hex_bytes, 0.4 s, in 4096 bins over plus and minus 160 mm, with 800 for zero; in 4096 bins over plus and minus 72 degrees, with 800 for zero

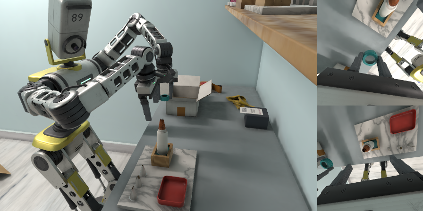R -32 365 790, 12 98 14, -21 17 -96, 110. L 19 393 971, 0 100 0, -100 0 -9, 41. Base. Camera 632, -1 41 91, 100 2 0

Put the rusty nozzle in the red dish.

911737A4B7217928015D1800800800800800800FD6800800800
